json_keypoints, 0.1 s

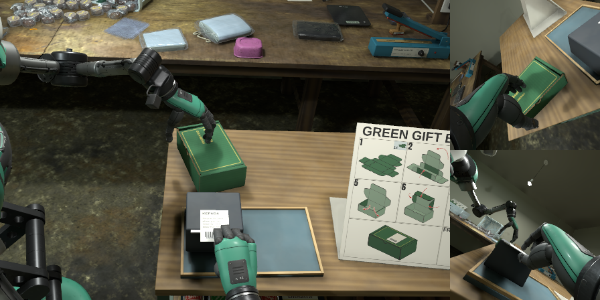R 509 -253 909, 11 88 -47, 5 47 88, 1, tips 15 35 124, 16 59 126, 6 43 74, -10 40 66, -21 39 59. L 539 69 916, -2 3 -100, -98 22 3, 78, tips 15 1 125, 21 -94 125, 4 -90 126, -13 -95 121, -28 -96 107. Base. Camera 288 -811 1639, 28 72 -64, 94 -32 6
{"right": {"points": [495.9, -358.1, 964.9, 508.3, -257.7, 899.5, 509.3, -248.1, 917.7], "thumb": [15.0, 35.2, 124.4], "index": [15.7, 58.6, 125.6], "middle": [6.2, 43.1, 74.1], "ring": [-9.6, 39.9, 65.7], "little": [-21.3, 38.9, 59.4]}, "left": {"points": [541.7, 66.0, 1036.2, 490.9, 79.8, 917.7, 586.8, 58.5, 914.9], "thumb": [15.1, 1.1, 124.6], "index": [21.0, -94.2, 125.3], "middle": [4.0, -90.1, 125.9], "ring": [-12.7, -95.1, 121.4], "little": [-27.7, -95.7, 106.7]}, "base": [0.0, 0.0, 0.000]}

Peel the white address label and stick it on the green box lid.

{"right": {"points": [496.0, -358.1, 964.8, 508.3, -257.6, 899.7, 509.3, -248.2, 917.3], "thumb": [15.0, 39.2, 124.4], "index": [16.7, 53.6, 125.6], "middle": [6.1, 43.1, 74.2], "ring": [-9.7, 39.8, 65.7], "little": [-21.1, 38.9, 59.5]}, "left": {"points": [549.4, 71.1, 1045.0, 499.1, 96.3, 927.9, 591.3, 58.4, 922.6], "thumb": [15.2, 1.2, 124.4], "index": [21.0, -94.9, 125.3], "middle": [4.1, -94.0, 125.3], "ring": [-12.7, -95.1, 121.3], "little": [-27.9, -95.3, 106.9]}, "base": [0.0, 0.2, 0.000]}
